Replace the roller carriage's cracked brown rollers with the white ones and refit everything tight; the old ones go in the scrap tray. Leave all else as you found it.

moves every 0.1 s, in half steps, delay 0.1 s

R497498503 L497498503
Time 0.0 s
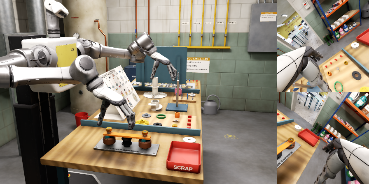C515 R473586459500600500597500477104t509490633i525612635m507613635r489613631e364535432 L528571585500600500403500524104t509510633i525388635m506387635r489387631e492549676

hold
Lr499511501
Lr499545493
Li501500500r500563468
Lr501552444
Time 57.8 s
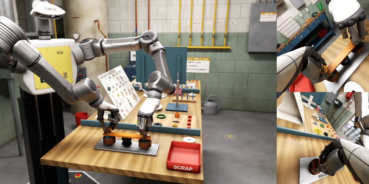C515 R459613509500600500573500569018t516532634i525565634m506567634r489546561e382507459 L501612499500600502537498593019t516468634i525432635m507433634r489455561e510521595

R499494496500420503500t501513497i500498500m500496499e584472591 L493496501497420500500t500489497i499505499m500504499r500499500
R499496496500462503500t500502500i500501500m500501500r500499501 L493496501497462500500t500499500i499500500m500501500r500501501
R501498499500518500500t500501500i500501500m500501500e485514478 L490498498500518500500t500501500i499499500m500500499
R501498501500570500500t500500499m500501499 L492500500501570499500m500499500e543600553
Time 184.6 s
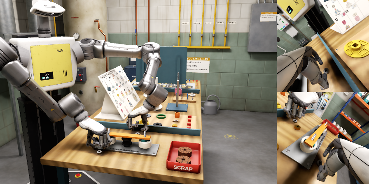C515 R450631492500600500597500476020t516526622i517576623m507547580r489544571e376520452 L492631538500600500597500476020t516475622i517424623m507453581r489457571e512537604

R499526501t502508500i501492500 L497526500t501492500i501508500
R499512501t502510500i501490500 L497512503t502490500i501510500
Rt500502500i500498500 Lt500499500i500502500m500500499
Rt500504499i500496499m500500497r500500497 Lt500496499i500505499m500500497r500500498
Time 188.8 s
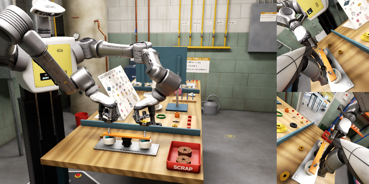C515 R460605508500600500597500476007t517535622i518567623m507549568r489546561e387498465 L500605498500600500597500476007t517465622i518433623m507451568r489453560e499533568

R496516504t500506498 L500514503t500493498
R496524504t500506498 L500522503t500493498
R496526504t500506498 L500524503t500493498
R496520501t500506498 L499520501t500493498
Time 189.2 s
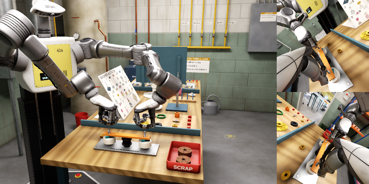C515 R459609509500600500597500476007t517535622i518567623m507549568r489546561e388501464 L501609498500600500597500476007t517465622i518433623m507451568r489453560e499535568

R496510501t500506498 L499510501t500493498
Rt500506498 Lt500493498
R499498501t500506498 Lt500493498
Rt500506499 Lt500493498
Rt500506499 Lt500493498
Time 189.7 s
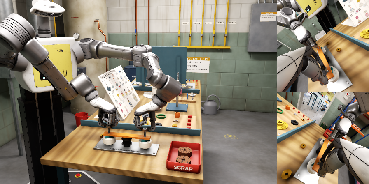C515 R459612509500600500597500476007t517535622i518567623m507549568r489546561e389504463 L501612498500600500597500476007t517465622i518433623m507451568r489453560e499537567

Rt500506498 Lt500493498
R497500500t500508498 Lt500493498
R497504500t500508498i501493498 L497502503t500493498
R499510501t500507498 L497510503t500493498
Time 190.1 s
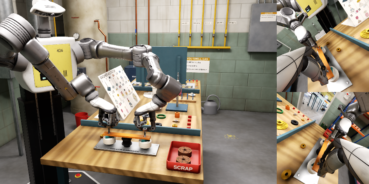C515 R459612509500600500597500476007t517535622i518567623m507549568r489546561e389505463 L501612498500600500597500476007t517465622i518433623m507451568r489453560e499537567

R499520501t500507498i501492497e508520500 L496522501t499493499
R499528501t500507498e510526499 L496528501t499493499
R497528500t500507498e507528496 L497526503t500493498
R499520501t500507498 L499518501t500493498
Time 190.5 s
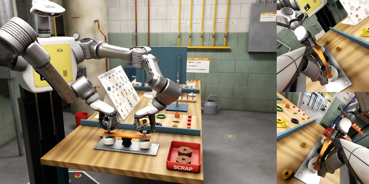C515 R459616509500600500597500476007t517535622i518567623m507549568r489546561e390508463 L501616499500600500597500476007t517466623i518434623m507451568r489453560e498539566

R497510503t500507498 L497510503t500493497
Rt500507498 Lt500493498
Rt500507498 L497498503t499493498
Rt500507498 Lt499493498
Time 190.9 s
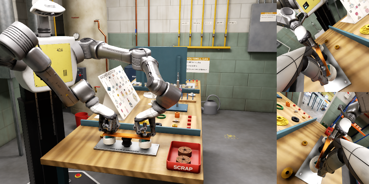C515 R459619509500600500597500476007t517535622i518567623m507549568r489546561e391511463 L501619499500600500597500476007t517466622i518434623m507451568r489453560e497541566

Rt500505499i501494498 Lt500495499i501505498
Rt500502499i500498499 Lt500498499i500502499
R497500500500498500500t500500499i500501500 L497498503500498500500t500501500i500499500
Rt500499500
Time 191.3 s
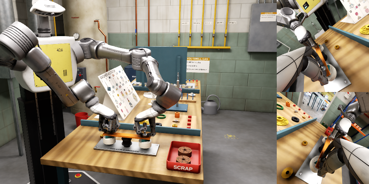C515 R459619509500600500597500476007t517534622i518567623m507549568r489546561e391511463 L501619499500600500597500476007t517466622i518433623m507451568r489453560e497541566

Ri500501500 Lt500501500i500499500
Rt500499500i500501500 Lt500501500i500499500
R499498501t499497500i499503500 L497496500t500503500i500497500
R499490501t499492500i499508501m500499504r500499503 L497488500t499507500i499493500m500501504r500501503
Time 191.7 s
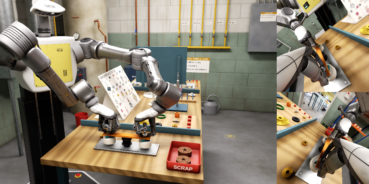C515 R459619509500600500597500477009t517533622i518568623m507549568r489546561e390511463 L501619499500600500597500477010t517468622i518432623m507451568r489453560e498541566

R499478501t499492500i499510501m500498507r500499506 L499478501t499507500i499492500m500502507r500503506
R491464503t499495500i499505500m500498508r500499506 L504464501i499495500m500502508r500503507
R484456504m500500506r500499506 L511456500m500500506r500502507e493476484
R480464505i500499500m500500505r500499505 L514462497m500500505e489482480
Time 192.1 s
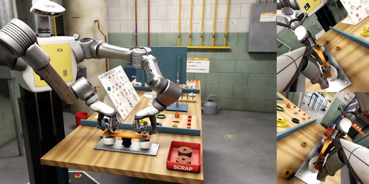C515 R459615509500600500597500477021t516525622i517578624m507547574r489545566e389507463 L501615498500600500597500477020t516474622i517424623m507453575r489456566e498539567

R482476504i500499500 L513474496r500500503
R489488503m500500502 L507488499m500500502
Rm500500501
Lt500499500m500500501
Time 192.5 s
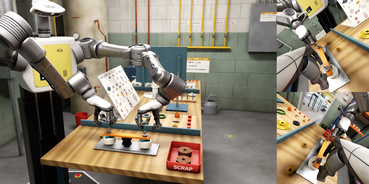C515 R456610510500600500597500477020t515525622i517576623m507547579r489544571e387503462 L504609498500600500597500477020t515475622i517424623m507453579r489457571e497536565

hold
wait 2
Lt500501501i500499502m500500501
Lt498506506i500491508m499499512
Lt496519511i502478512m498486535
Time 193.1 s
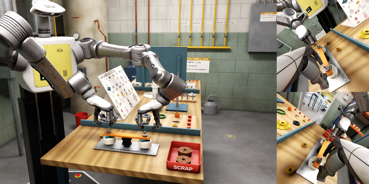C515 R456610510500600500597500477020t515525622i517576623m507547580r489544571e387503463 L505610498500600500597500477020t516475623i517423624m507453580r489457571e497536565

Lt494529510i506470509m499454550
Lt495526504i506475502m500440539
Li506488499m502458517
Lt499508498m502475502
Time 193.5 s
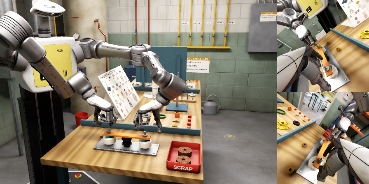C515 R456610510500600500597500477020t515525622i517576623m507547580r489544571e387503463 L505610498500600500597500477085t510502635i522391636m505412633r489457571e497536565

hold
hold
Rt500500501i500501502m500500501
Rt498494506i500509508m499501512
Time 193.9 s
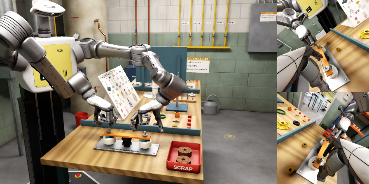C515 R456610510500600500597500477020t515525622i517576623m507547580r489544571e387503463 L505610498500600500597500477104t509510633i525388635m507388635r489457571e497536565

Rt496482512i502522512m498513536
Rt494471510i506530509m499546550
Rt495474504i506525502m501560539
Ri506512499m502542517
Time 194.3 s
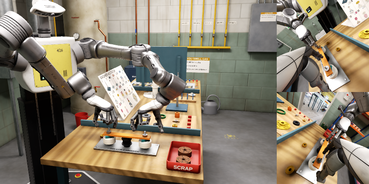C515 R456610510500600500597500477057t511507634i519600636m505562619r489544571e387503463 L505610498500600500597500477104t509511633i525388635m507388635r489457571e497536565

Rt499492498i504503499m502525502
hold
Rm500507500
R497498503500498500500t501505501i500496501m500494500 L496498504500498500500t501495501i501503501m500503500
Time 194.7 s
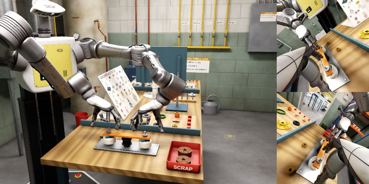C515 R456610510500600500597500477104t509490633i526612635m507610635r489544571e387503463 L505610498500600500597500477104t509511633i525388635m507388635r489457571e497536565

R496500507500494500500t501509501i500492501m500489500 L493498510500494500500t501491501i501506500m500507500
R494502514500486500500t502511501i500489501m500488500e501502501 L487500518501486499500t502489500i500509500m500510500
R491504522500476500500t502510500i500490500m500490500e500504500 L477502531500478500500t502489500i500509499m500510500
R491506528500470500500t502510500i500490499m500490500 L469504540500470500500t502490500i500509500m500510500
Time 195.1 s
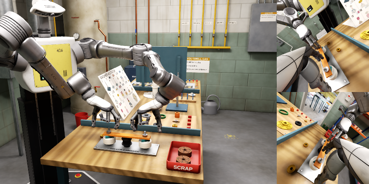C515 R455610511500600500598500482087t510499634i526603636m507602635r489544571e387503463 L503610499500600501598500482090t510502634i526395636m507394635r489456571e500535569

R488506531500468500500t502510500i500491500m500490500 L468504547500466500500t502490500i500510500m500510500
R488506531500466500500t502510500i500491500m500490500 L467506549499464501500t502490500i500511500m500511500
R487506529500466500500t502510500i500490500m500489500e500508497 L465506547499462501500t502489500i500511500m500511500e527482577
R490508529501466499500t502509500i500489500m500489500 L465506547499462501500t502489500i500511500m500511500e521476571
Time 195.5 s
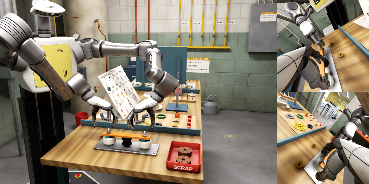C515 R453611517500600500600500505062t512511634i526591636m507589635r489544571e386504462 L497611508501600501600499505065t512489634i526408635m507408635r489456571e508532586

R488508531501466499500t502509500i500489500m500495500 L465506547499462501500t502491500i500510500m500511500e517478570
R488508531500466500500t500503500i500495500m500496500 L464508549500464500500t499500500i500501500m500501500e513482571
R488506531501466501500t500503500i500497500 L464506549500464500500t500496499i500503499m500503499r500500499
R490506529501466501500t500499500i500498500m500499500 L465506547499464501500t500501500i500503500m500503500r500500501
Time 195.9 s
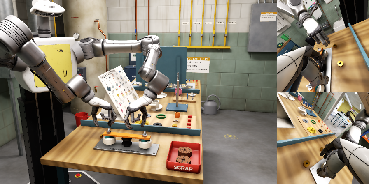C515 R451613523500600499595500530041t514522634i526578636m507579635r489544571e387506462 L490613518501600500595499532042t514478634i526419635m507420635r489456571e512526602

R488508528500468500500t500505499i500496499m500498499r500500499 L467506546499464501500t500497500i500504500r500500501
R490514524500472500500t500502500i500499500m500499500r500500501 L470512538500470503500i500500501m500501500
R491524517501480499500t500503500i500499500m500498500r500499500 L478520526500480500500t500493499i500502499m500502499r500500498
R494528508501488499500t500500501i500501500m500500501r500500501 L486526514500488500500t500500501i500501500m500501500r500500499e500500503
